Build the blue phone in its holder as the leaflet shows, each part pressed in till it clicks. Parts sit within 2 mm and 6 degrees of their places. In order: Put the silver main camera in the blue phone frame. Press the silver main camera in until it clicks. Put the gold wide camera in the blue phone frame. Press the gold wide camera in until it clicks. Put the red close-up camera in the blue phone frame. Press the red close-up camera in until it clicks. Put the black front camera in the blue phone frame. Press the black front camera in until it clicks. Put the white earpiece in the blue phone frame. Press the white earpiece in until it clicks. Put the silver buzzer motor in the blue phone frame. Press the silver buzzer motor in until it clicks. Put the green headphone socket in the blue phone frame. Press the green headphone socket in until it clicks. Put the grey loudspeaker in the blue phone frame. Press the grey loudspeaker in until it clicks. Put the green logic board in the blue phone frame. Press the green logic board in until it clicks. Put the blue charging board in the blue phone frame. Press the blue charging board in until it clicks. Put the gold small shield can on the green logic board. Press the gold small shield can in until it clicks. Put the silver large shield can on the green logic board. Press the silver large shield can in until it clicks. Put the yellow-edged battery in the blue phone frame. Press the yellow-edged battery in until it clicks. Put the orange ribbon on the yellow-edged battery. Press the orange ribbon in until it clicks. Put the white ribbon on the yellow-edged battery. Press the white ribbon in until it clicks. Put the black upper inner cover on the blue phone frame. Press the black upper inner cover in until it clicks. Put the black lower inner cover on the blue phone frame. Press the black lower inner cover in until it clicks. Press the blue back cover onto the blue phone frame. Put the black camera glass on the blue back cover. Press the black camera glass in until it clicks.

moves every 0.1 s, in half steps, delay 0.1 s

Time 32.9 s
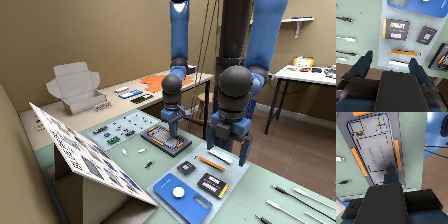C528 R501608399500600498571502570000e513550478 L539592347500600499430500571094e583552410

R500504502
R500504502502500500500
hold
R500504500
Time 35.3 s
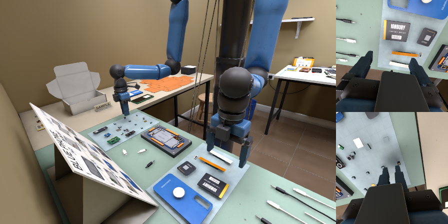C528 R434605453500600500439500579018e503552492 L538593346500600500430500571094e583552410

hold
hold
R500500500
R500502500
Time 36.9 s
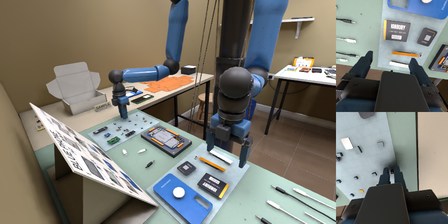C528 R432612455499600500433500574008e503552492 L538593346500600500430500571094e583552410

R500500500500500500497
hold
R500498500
R500490500
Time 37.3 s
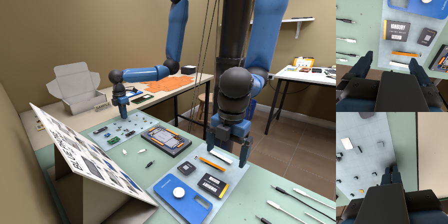C528 R432612455499600500433500574007e503552492 L538593346500600500430500571094e583552410

R500482500
R500476500
R502476500
R500484500
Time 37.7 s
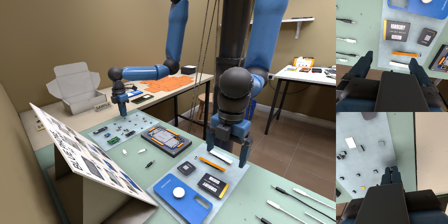C528 R432607454499600500433500574007e503552492 L538593346500600500430500571094e583552410

hold
hold
hold
R519498483
R543496461500498500500
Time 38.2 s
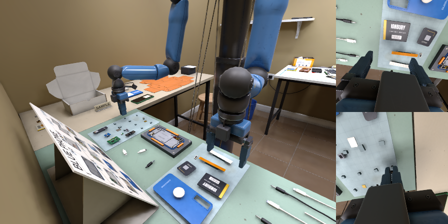C528 R432606455500600500433500574007e503552492 L538593346500600500430500571094e583552410

R564494442
R579492429
R583492421
R585494421500498498500
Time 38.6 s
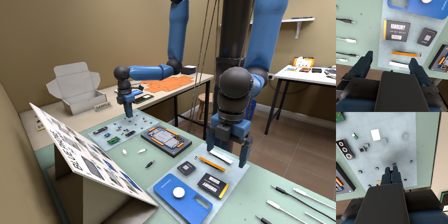C528 R447605440499600500432499573007e508553492 L538593346500600500430500571094e583552410

R587496421
R587496419
R585498419
R585498419
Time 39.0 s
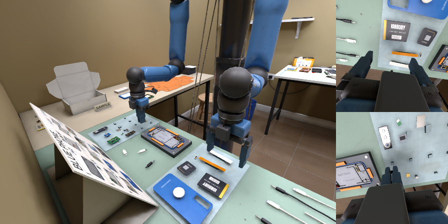C528 R464604424499600501431499573007e510552489 L538593346500600500430500571094e583552410

R587500417498498500500
R587502417
R585504419
R585506419500498498500
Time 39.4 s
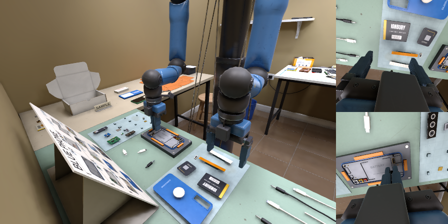C528 R483604406499600500431499572007e511551481 L538593346500600500430500571094e583552410

R579506425
R568506434
R547510455
R526514476
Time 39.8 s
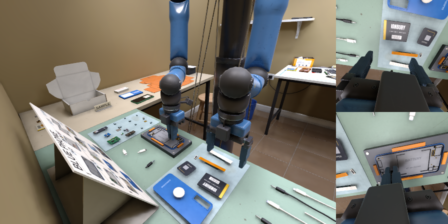C528 R502606389499600501430499571007e513547467 L538593346500600500430500571094e583552410

R511510491
hold
hold
hold
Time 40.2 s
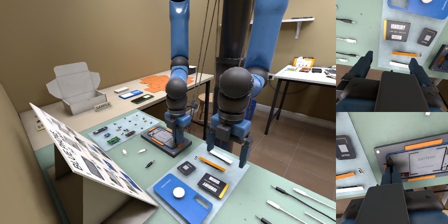C528 R504608387500600501430499571007e513547466 L538593346500600500430500571094e583552410

R500502498
R500506498
hold
R500502502500500500506
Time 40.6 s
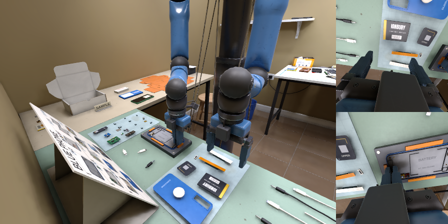C528 R504609387500600500430500571007e513547466 L538593346500600500430500571094e583552410

hold
R500500500
R500500500
hold
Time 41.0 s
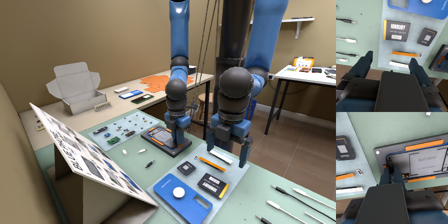C528 R504609387500600500430500572013e513547466 L538593346500600500430500571094e583552410

R500496500
R498492498
R494494496
R491496491
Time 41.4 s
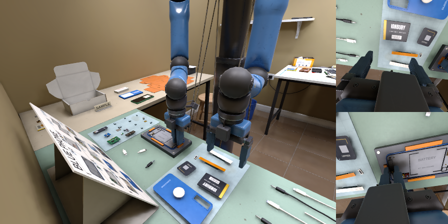C528 R504608386500600500430500571013e513547465 L538593346500600500430500571094e583552410

R492498494
hold
hold
R500500500498500500487
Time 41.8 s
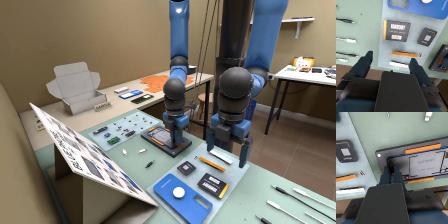C528 R503608385500600500430500572013e513546464 L538593346500600500430500571094e583552410

hold
hold
hold
hold
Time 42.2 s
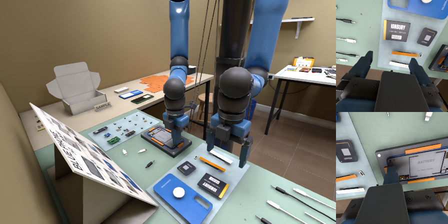C528 R503608385500600500430500572000e513546465 L538593346500600500430500571094e583552410

R502508500
R502518500
R500524500
R500532500
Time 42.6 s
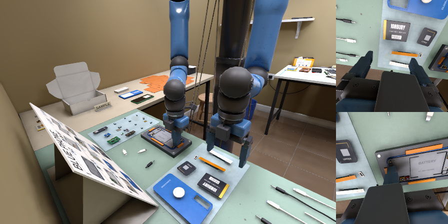C528 R503609385500600500430500571000e513546465 L538592346500600500430500571094e583552410

R500534502
R500532502
R500520502
R500506502
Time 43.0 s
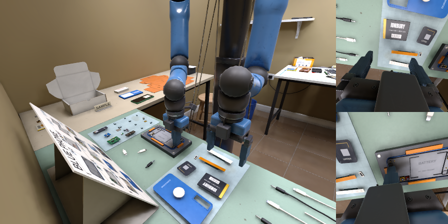C528 R503609385500600500430501571000e512546464 L539592347500600499430500571094e583552410

R500502500
hold
hold
hold
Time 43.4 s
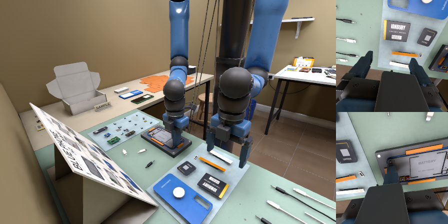C528 R503609385500600500430500571000e513546464 L538592346500600500430500571094e583552410

R500494500 L489506511500520500460
R498484504 L478512527500544500460
R481480519 L467518542500566500460
R462484538 L461524552500582500500
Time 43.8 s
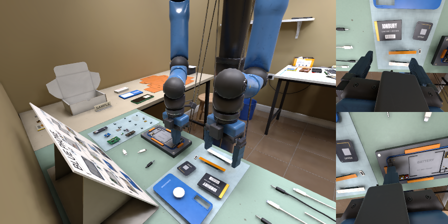C528 R501606387500600500430500571000e512547466 L534595351500600500455500589093e584552412

R440482560 L458528557500588500460
R425478573 L456530557500588500460
R419478579 L456534555500588500464
R417480581 L461534550500584500500
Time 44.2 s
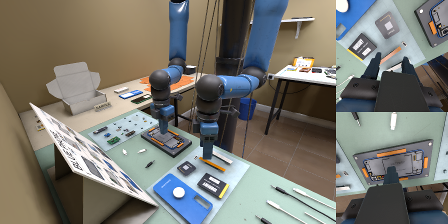C528 R485601402500600499430501571000e510550478 L524602364500600500522500598047e584553416

R415480581 L469528540502566500500
R415480581 L478520529502546502500
R415482583 L489510513500524502500
R415484583 L498504504
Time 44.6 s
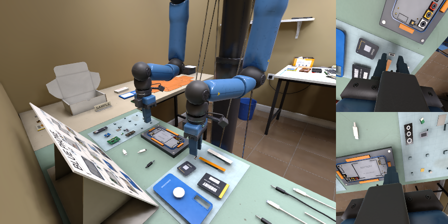C528 R469597418501600499430501571000e509552485 L519607370500600500556500583028e584553417

R415484583
R415486581
R415486579
R419488575
